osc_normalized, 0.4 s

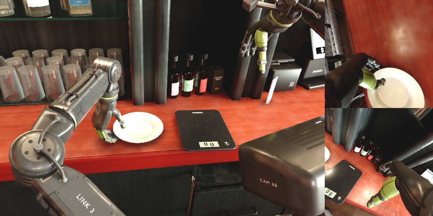R 469 -96 1367, 0 0 -100, 100 0 0, 96, tips 15 -12 123, 21 106 124, 4 106 125, -13 107 122, -28 104 102. L 502 300 1124, 18 -51 -84, 29 -79 54, 25, tips 15 -26 125, 21 -67 125, 4 -67 125, -12 -68 122, -27 -70 109. Camera -146 256 1628, 83 -13 -55, -14 -99 3

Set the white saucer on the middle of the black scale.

[0.001, -0.002, -0.001, 0.000, 0.000, 0.000, -1.00, 0.000, 0.000, 0.000, 0.000, 0.000, 0.000, 0.000, 0.000, 0.000, 0.000, 0.000, 0.000, 0.000, 0.000, 0.000, 0.016, -0.043, -0.011, 0.000, 0.000, 0.000, 0.69, -0.001, -0.039, 0.000, 0.000, 0.035, -0.003, 0.000, 0.026, 0.000, 0.000, 0.031, 0.000, -0.001, 0.045, 0.000]
